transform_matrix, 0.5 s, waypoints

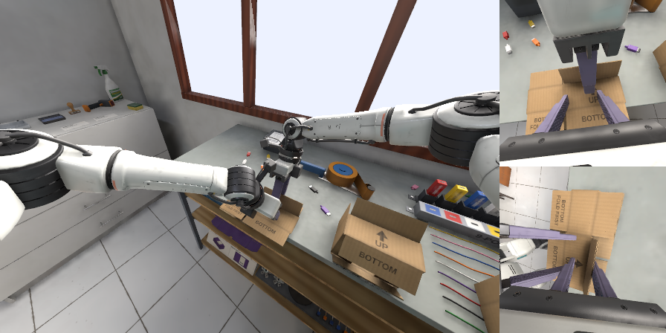R 514 -145 30, -21 18 -96, 73 -63 -27, 40. L 494 -104 26, 38 -33 -86, -65 -76 0, 70. Base. Head -7 38. Camera 155 -10 479, 78 -9 -61, -12 -99 0
right matrix: 0.657 0.725 -0.206 0.514 0.754 -0.632 0.179 -0.145 0.000 -0.273 -0.962 0.030; gripper: 0.040
left matrix: 0.652 -0.655 0.382 0.494 -0.568 -0.756 -0.327 -0.104 0.503 -0.004 -0.864 0.026; gripper: 0.070
base: 0.000 0.000 0.000
head: -0.120 0.661

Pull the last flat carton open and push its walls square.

right matrix: 0.653 0.728 -0.208 0.513 0.757 -0.627 0.182 -0.144 0.002 -0.277 -0.961 0.029; gripper: 0.021
left matrix: 0.655 -0.657 0.374 0.494 -0.570 -0.754 -0.325 -0.105 0.496 -0.001 -0.869 0.021
